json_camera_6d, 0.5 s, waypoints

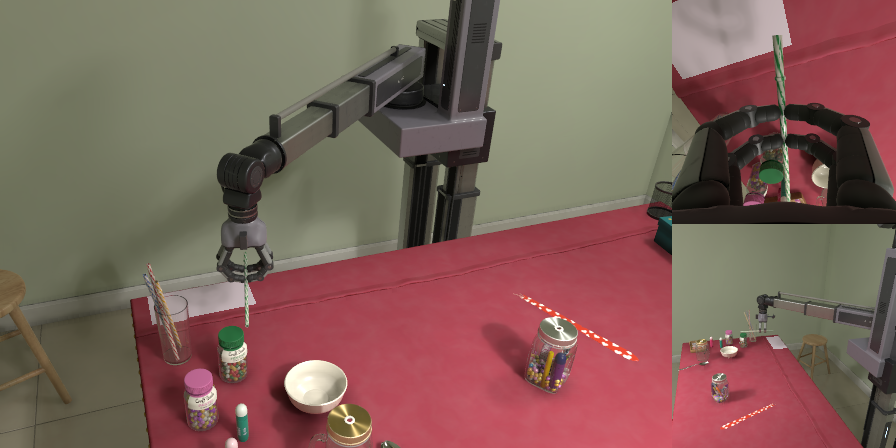R -192 115 1312, -3 87 50, 99 -3 11, 2, tips 18 -10 129, 18 8 130, -18 8 130, -18 -9 130. Camera 1648, 3 -86 -50
{"arm": {"position": [-0.192, 0.115, 1.312], "rotation": [-0.112, -0.496, 0.861, 0.993, -0.030, 0.112], "gripper": 0.002, "thumb": [0.018, -0.010, 0.129], "index": [0.018, 0.008, 0.130], "middle": [-0.018, 0.008, 0.130], "ring": [-0.018, -0.009, 0.130]}}

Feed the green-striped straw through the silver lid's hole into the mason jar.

{"arm": {"position": [-0.074, 0.123, 1.304], "rotation": [0.305, -0.512, 0.803, 0.952, 0.175, -0.250], "gripper": 0.000, "thumb": [0.018, -0.007, 0.127], "index": [0.018, 0.003, 0.128], "middle": [-0.018, 0.003, 0.127], "ring": [-0.018, -0.001, 0.126]}}
